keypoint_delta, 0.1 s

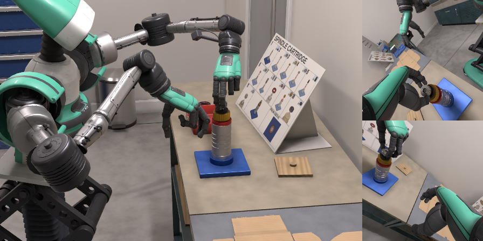R -8 656 1390, 0 100 0, 100 0 8, 67, tips 15 6 125, 24 87 126, 6 87 126, -10 40 66, -21 39 60. L 102 664 1615, 1 100 0, 20 0 98, 26, tips 15 -26 125, 25 -67 126, 7 -67 126, -10 -43 56, -22 -42 51. Camera 875, -1 41 91, 100 2 0

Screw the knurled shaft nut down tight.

R500500500496500500505500501t500500500i500500500m500499500r500500500l500500500 L501502500500499505498499497t500501500i500498500m500498500r500500500l500500500
